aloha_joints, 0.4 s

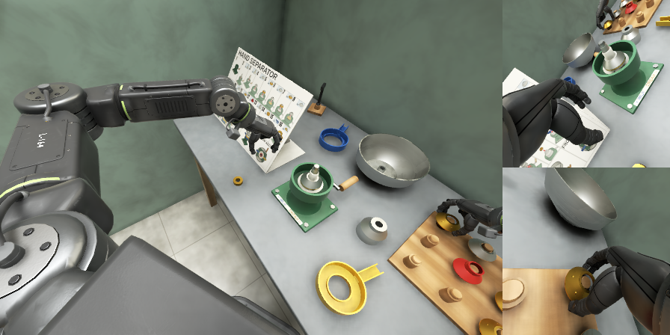R joints 82 58 -107 77 95 -28 -6, 601 -346 802, 0 0 -100, 92 38 0, 55, tips 12 6 104, 20 73 105, 5 73 105, -8 34 53, -18 33 48. L joints 85 64 -91 112 88 -49 -3, 502 197 923, 0 0 -100, -64 77 0, 46, tips 12 -10 105, 20 -68 105, 5 -69 105, -8 -34 55, -18 -33 50. Torso joints 676. Base. Head 28 50. Camera 122 35 1341, 56 30 -77, 47 -88 0
[1.484, 1.122, -1.582, 1.948, 1.537, -0.853, -0.057, 0.58, 0.012, -0.010, 0.105, 0.020, -0.068, 0.105, 0.005, -0.069, 0.105, -0.008, -0.034, 0.055, -0.018, -0.033, 0.050, 1.428, 1.007, -1.875, 1.339, 1.663, -0.493, -0.106, 0.68, 0.012, 0.006, 0.104, 0.020, 0.073, 0.105, 0.005, 0.073, 0.105, -0.008, 0.034, 0.053, -0.018, 0.033, 0.048, 0.676, 0.000, 0.000, 0.000, 0.486, 0.880]

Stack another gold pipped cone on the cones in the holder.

[1.486, 1.123, -1.580, 1.948, 1.540, -0.856, -0.058, 0.57, 0.012, -0.010, 0.105, 0.020, -0.069, 0.105, 0.005, -0.069, 0.105, -0.008, -0.034, 0.055, -0.017, -0.033, 0.050, 1.638, 1.063, -1.916, 1.562, 1.513, -0.642, 0.151, 0.49, 0.013, 0.012, 0.104, 0.019, 0.068, 0.105, 0.005, 0.070, 0.105, -0.008, 0.034, 0.051, -0.017, 0.034, 0.046, 0.675, 0.000, 0.000, 0.000, 0.486, 0.880]
